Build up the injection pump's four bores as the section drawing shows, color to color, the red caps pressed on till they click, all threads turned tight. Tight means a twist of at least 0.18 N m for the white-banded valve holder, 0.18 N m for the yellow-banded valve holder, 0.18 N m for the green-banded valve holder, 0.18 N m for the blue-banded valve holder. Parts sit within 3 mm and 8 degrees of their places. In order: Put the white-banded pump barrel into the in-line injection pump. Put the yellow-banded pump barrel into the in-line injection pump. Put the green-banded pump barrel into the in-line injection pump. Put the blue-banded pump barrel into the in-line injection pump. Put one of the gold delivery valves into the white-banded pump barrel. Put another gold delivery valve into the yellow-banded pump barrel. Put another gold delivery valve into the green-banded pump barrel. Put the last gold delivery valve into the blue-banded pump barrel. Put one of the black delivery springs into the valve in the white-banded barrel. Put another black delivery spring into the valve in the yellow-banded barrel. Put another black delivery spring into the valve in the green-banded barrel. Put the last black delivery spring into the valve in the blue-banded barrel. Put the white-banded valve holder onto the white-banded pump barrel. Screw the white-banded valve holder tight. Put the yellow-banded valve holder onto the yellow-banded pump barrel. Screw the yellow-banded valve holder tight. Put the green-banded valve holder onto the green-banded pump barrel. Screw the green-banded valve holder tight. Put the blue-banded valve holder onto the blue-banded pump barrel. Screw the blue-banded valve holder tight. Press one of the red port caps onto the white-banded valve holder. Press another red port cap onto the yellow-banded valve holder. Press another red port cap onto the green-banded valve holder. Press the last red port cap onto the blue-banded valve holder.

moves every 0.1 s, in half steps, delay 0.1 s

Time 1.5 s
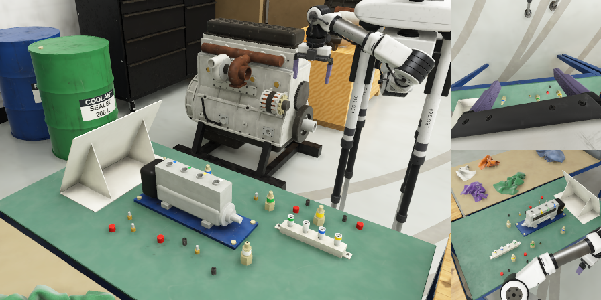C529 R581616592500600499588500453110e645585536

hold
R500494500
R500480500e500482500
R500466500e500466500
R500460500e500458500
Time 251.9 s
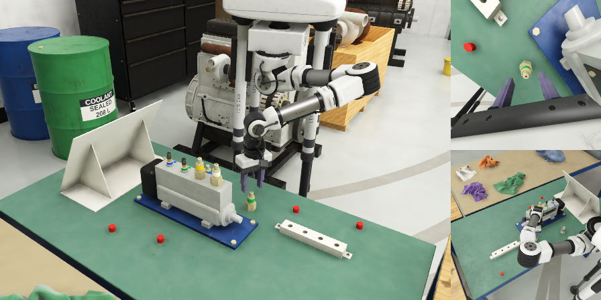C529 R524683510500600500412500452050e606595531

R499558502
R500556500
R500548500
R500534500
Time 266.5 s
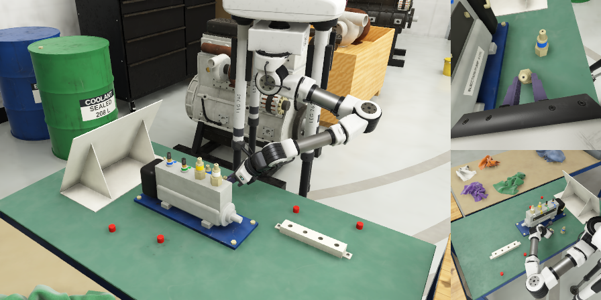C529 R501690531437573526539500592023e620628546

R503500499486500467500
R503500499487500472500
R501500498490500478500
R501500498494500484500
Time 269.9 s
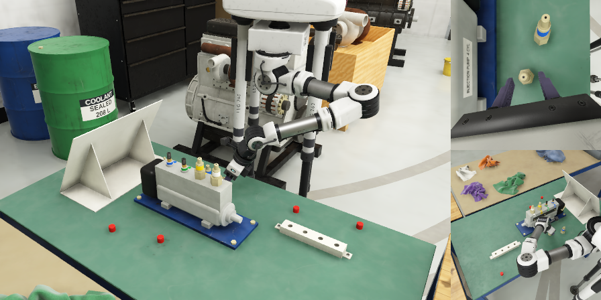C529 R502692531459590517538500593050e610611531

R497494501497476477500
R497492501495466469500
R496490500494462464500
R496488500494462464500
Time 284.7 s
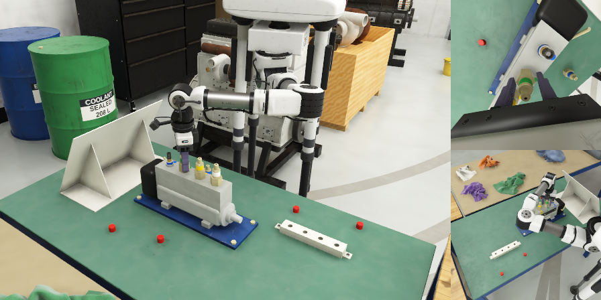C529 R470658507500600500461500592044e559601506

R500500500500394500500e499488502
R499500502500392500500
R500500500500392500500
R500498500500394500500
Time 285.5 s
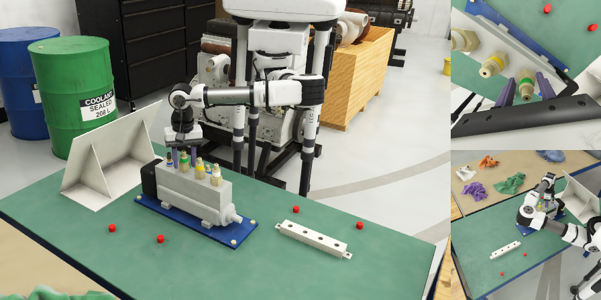C529 R470658507500600500409500458044e559593507

R500500500500400500500
R500500500500438500500
R500500500502478501500
hold
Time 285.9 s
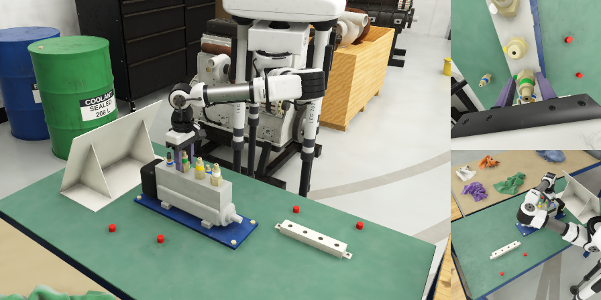C529 R470658507500600499447499415044e559590508

R500500500500500500460
R500500500500500500460
R500500500500502500460
hold
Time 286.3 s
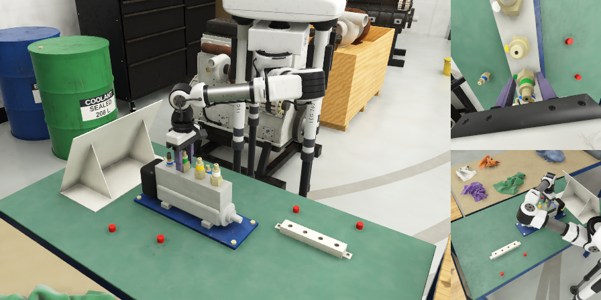C529 R470658507499600500448500415040e559590508

R500500500500500500467
hold
R501500503501506498500
R501500503500544500500
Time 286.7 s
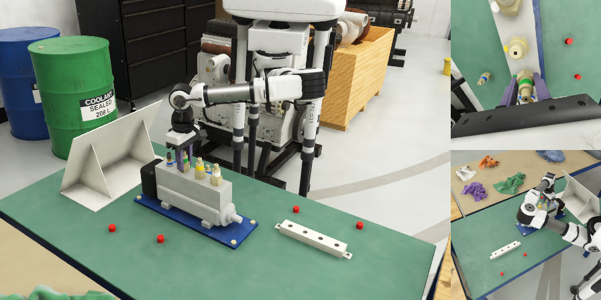C529 R470658507499600500447500415032e559590508

R501500503500584500500
R501500503500602500500
R501500503500604500500
R501500503500606500500
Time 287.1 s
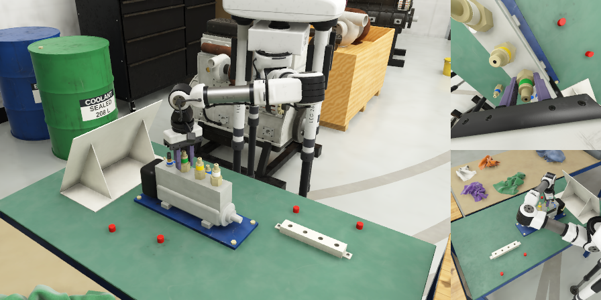C529 R470658507500600500408500460032e559594507

R501500503500606500500e503526495
R501500503500606500500
R501500503499606502500
R501500503499606502500
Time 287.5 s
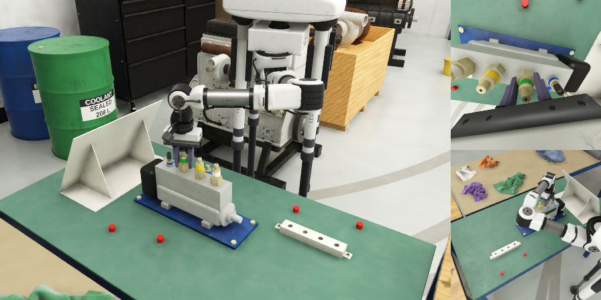C529 R470658507500600500407500537032e559599506

R501500503500606500500
R501500503500606500500
R501500503500606500500
R504500502500606500500e503522497
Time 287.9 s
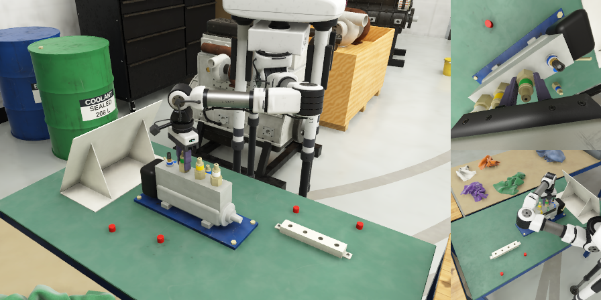C529 R469658507500600500460500592032e559602505

R504500502500606500500
R502500501500606500500
R502500501500606500500
R502500501500606500500
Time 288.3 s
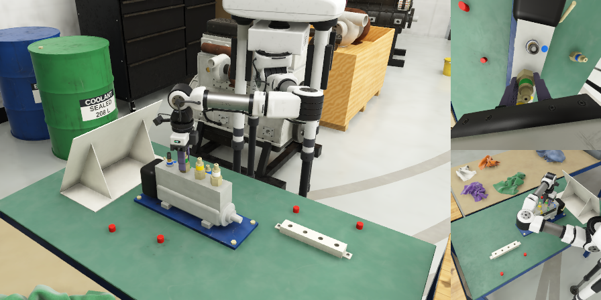C529 R469658507500600500537500593032e559605505

R502500501500604500500
R502500501500604500500
R502500501500606500500e503516499
R502500501500606500500
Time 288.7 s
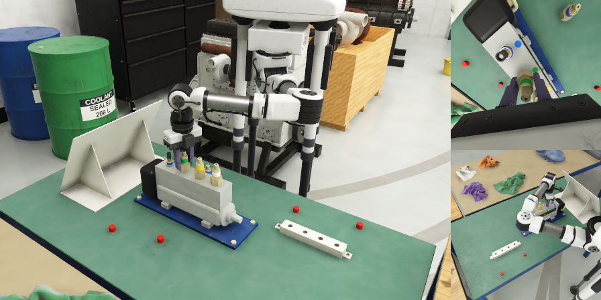C529 R470658507500600500592500540032e559608505

R502500501500606500500
R502500501500606500500
R502500501502604501500
R502500501502604501500
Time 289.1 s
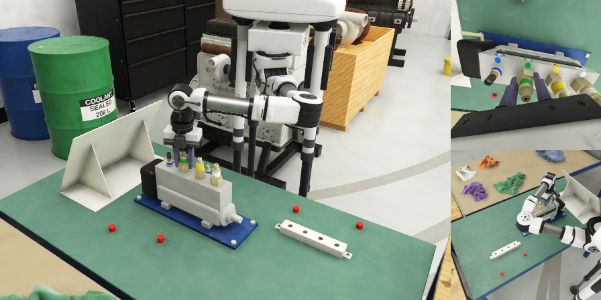C529 R470659507500600500593500462032e558610505

R502500501500604500500
R502500501500604500500
R500500500502598501500
R499500502502562501500
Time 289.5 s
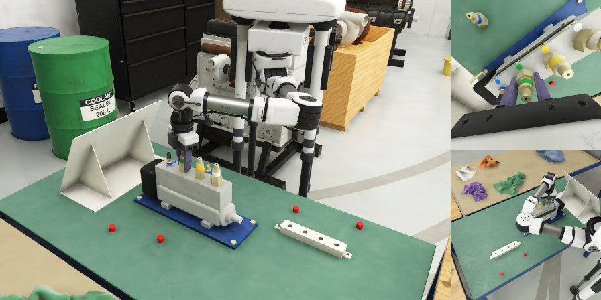C529 R470659507500600500539500408032e558611504

Re498514499
hold
hold
R502500501502500501512
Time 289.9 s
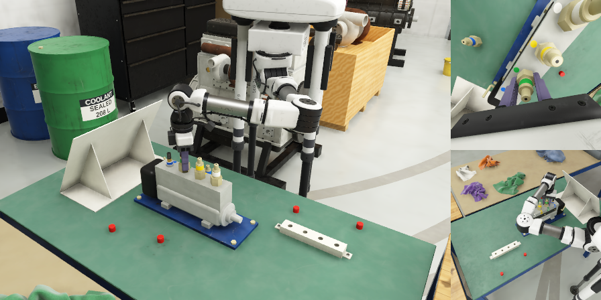C529 R470659507500600500522500402032e558613504

hold
hold
hold
hold
hold
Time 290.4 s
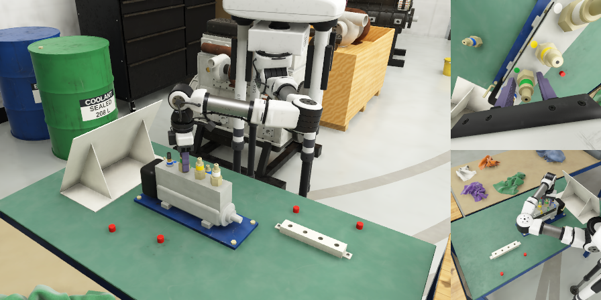C529 R470659507500600500522500402044e558613504

R498500499500492500500
R500500500500456500500
R500500500500416500500
R500500500500396500500
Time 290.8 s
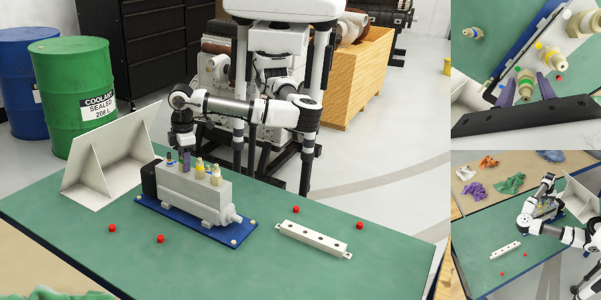C529 R470659507500600500552500415044e559612504

R500500500500392500500
R500500500500394500500
R500500500501394498500
R500500500501394498500
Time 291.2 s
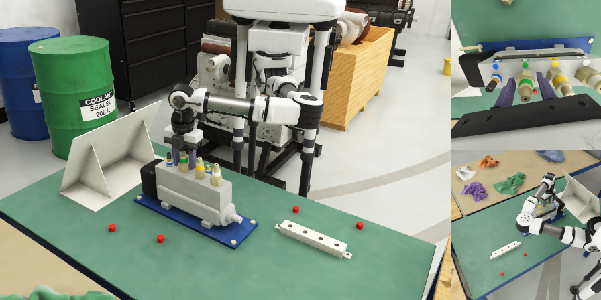C529 R470659507500600500598500479044e559610505

R500500500500394500500e502492501
R500500500500392500500
R500500500500392500500
R499500502500394500500
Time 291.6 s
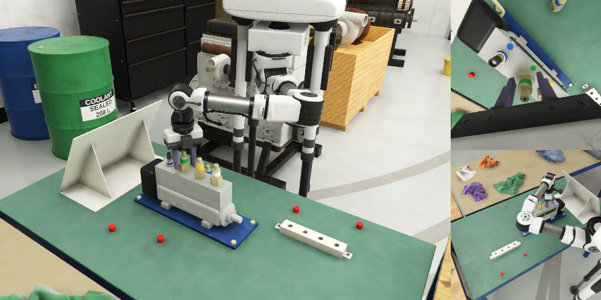C529 R470659507500600500583500556044e559607505

R500500500500394500500e500496500
R500500500500394500500
R500500500500394500500
R500500500500394500500
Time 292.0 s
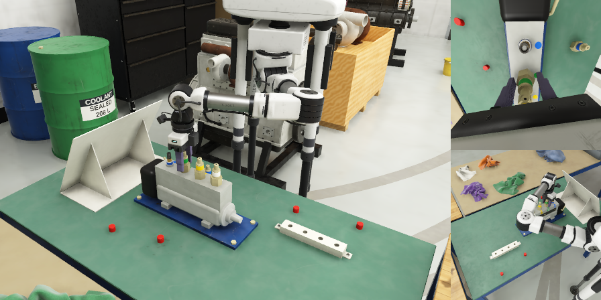C529 R470659507500600500518500598044e559605505

R500500500500392500500
R500500500500392500500
R500498500500394500500
R500500500500394500500
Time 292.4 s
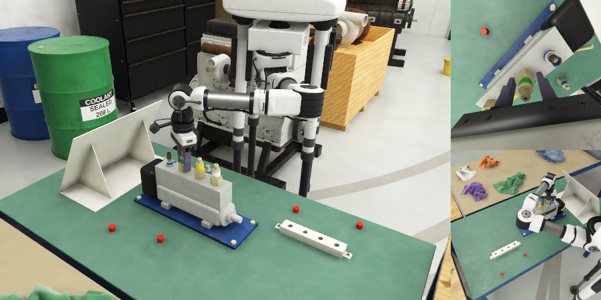C529 R470659507500600500441500581044e559602505

R500500500500394500500
R500500500500394500500
R500500500500394500500
R500500500500392500500e501488503
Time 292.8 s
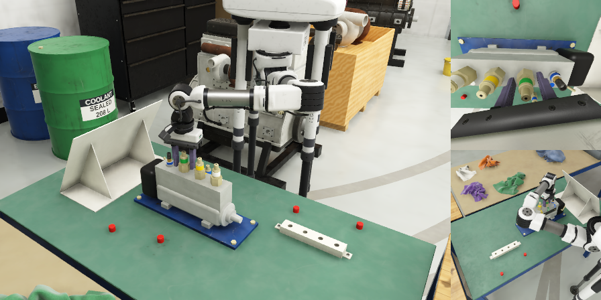C529 R470659507500600499401500514044e559597506

R500500500502392501500
R500500500502394501500
R500498500501402498500
R500498500501438498500
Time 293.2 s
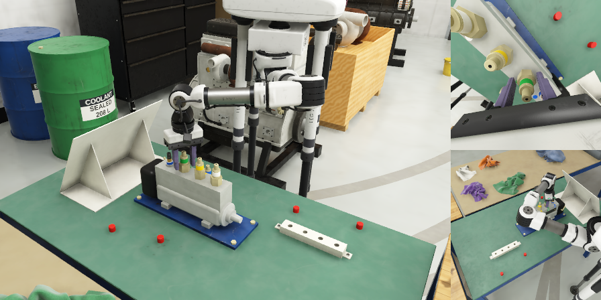C529 R470659507500600500420500440044e559594507

R500500500500478500500
hold
R500500500500500500460
R500500500500500500460
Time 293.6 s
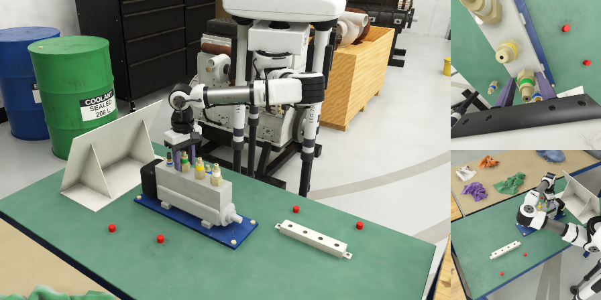C529 R470659507500600500427500432044e559593507

R500500500500500500460
R500500500500500500464
hold
hold
R502500501500508500500
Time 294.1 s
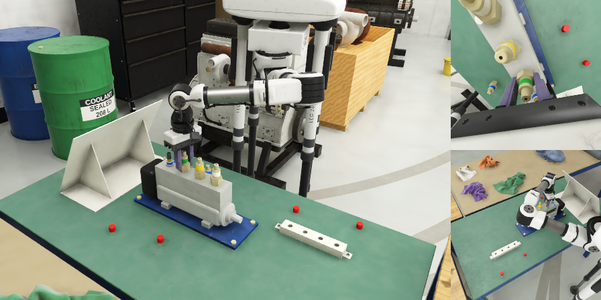C529 R470659507500600500427500432032e559593507

R502500501500546500500
R502500501500586500500
R502500501500604500500
R502500501500608500500
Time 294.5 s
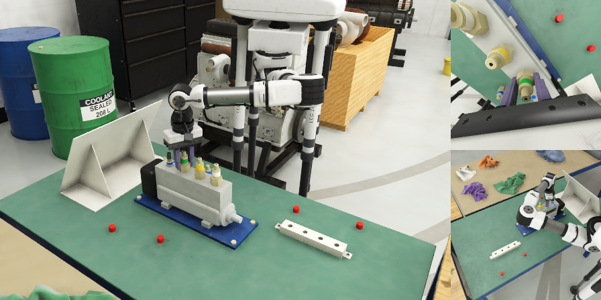C529 R470659507500600500405500468032e559596507

R502500501500608500500
R502500501499608502500e500528496
R502500501499608502500
R502500501499608502500
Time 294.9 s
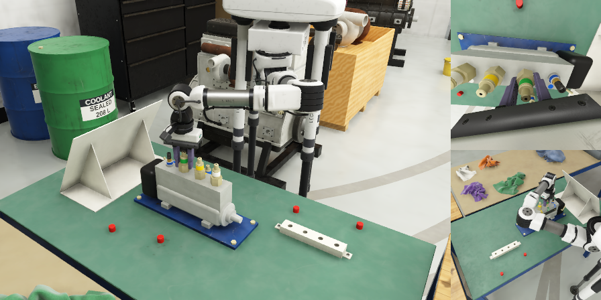C529 R470659507500600500411500546032e559601506

R502500501500610500500
R502500501500610500500
R502500501500608500500
R502502501500608500500
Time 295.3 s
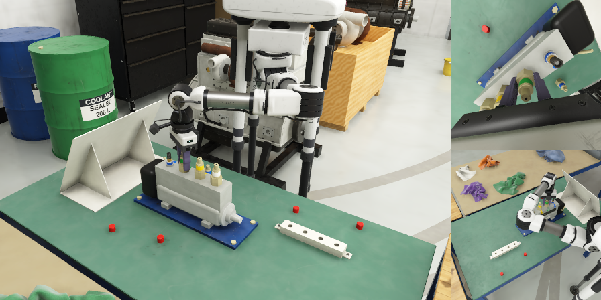C529 R470659507500600500472500596032e559603505

R502502501500608500500
R502502501500608500500
R502502501500608500500e501518498
R502502501500608500500
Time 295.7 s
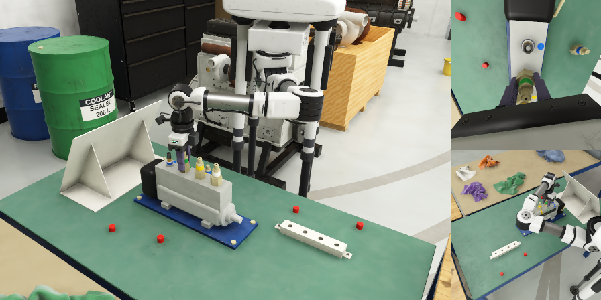C529 R470659507500600500549500587032e559606505

R502502501500610500500
R502502501502610501500
R502502501502608501500
R502502501500608500500
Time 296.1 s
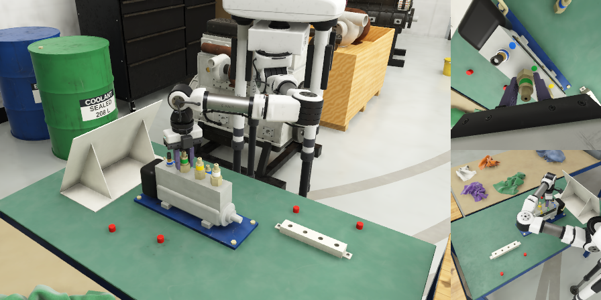C529 R470659507500600500597500524032e559608505

R501502503500608500500e498516499
R501502503500608500500
R502502501500608500500
R502502501500610500500
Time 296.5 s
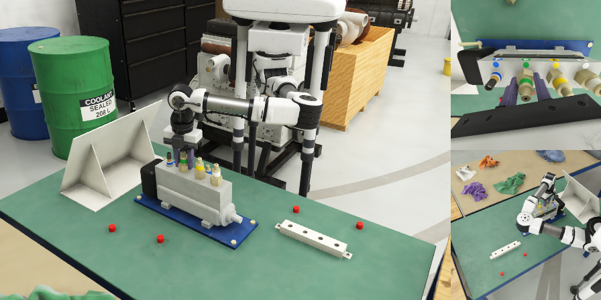C529 R470659507500600500585500447032e558611504

R502502501500610500500
R501502503502600501500
R501502503502564501500
hold
